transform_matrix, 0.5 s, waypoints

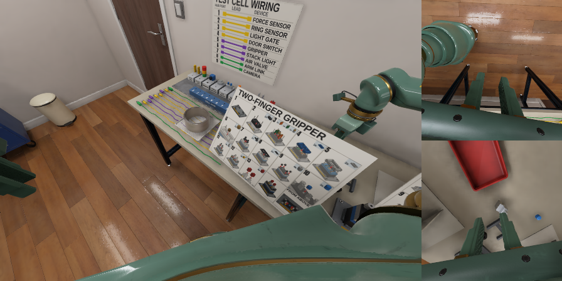R 317 -548 141, -7 -10 -99, 23 -97 8, 27. L 304 295 296, 0 0 -100, 91 40 0, 25. Base. Camera 126 -19 552, 59 -15 -80, -25 -97 0
right matrix: 0.971 0.229 -0.072 0.317 0.222 -0.970 -0.099 -0.548 -0.093 0.080 -0.992 0.141; gripper: 0.027
left matrix: -0.404 0.915 -0.003 0.304 0.915 0.404 0.000 0.295 0.001 -0.002 -1.000 0.296; gripper: 0.025
base: 0.000 0.000 0.000

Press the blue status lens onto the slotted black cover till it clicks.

right matrix: 0.704 0.702 -0.109 0.250 0.681 -0.711 -0.176 -0.691 -0.201 0.049 -0.978 0.105
left matrix: -0.404 0.915 -0.003 0.304 0.915 0.404 0.001 0.295 0.002 -0.002 -1.000 0.296
